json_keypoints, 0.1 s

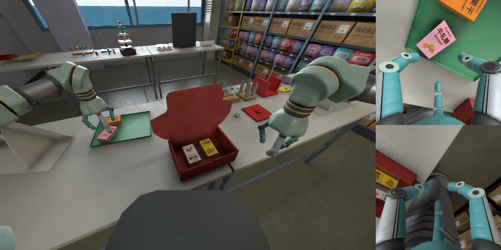R 382 -291 155, -1 0 -100, -89 -46 1, 44, tips 0 -30 146, 26 15 147, -25 15 147. L 549 397 98, -1 -1 -100, 96 -27 -1, 86, tips 0 51 146, 44 -25 147, -44 -26 146. Base. Head 0 42. Camera 109 0 508, 73 0 -68, 0 -100 0
{"right": {"points": [382.5, -290.7, 275.4, 409.9, -276.2, 155.2, 353.4, -305.8, 155.6], "thumb": [0.0, -30.1, 146.4], "index": [26.0, 15.0, 146.7], "middle": [-25.4, 15.0, 146.9]}, "left": {"points": [550.3, 397.7, 218.2, 600.3, 382.9, 97.9, 498.6, 411.0, 98.5], "thumb": [0.0, 51.1, 146.2], "index": [43.7, -25.0, 146.5], "middle": [-43.9, -25.6, 146.3]}, "base": [0.0, 0.0, 0.000], "head": [0.000, 0.742]}

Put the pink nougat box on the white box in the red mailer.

{"right": {"points": [382.2, -290.8, 275.4, 410.0, -276.1, 155.3, 353.0, -306.0, 155.6], "thumb": [0.0, -30.2, 146.3], "index": [26.3, 15.3, 146.8], "middle": [-25.7, 15.3, 147.0]}, "left": {"points": [583.2, 424.5, 202.1, 635.4, 415.3, 82.1, 531.1, 433.4, 82.1], "thumb": [0.0, 51.3, 146.2], "index": [44.0, -25.3, 146.5], "middle": [-44.3, -25.7, 146.3]}}
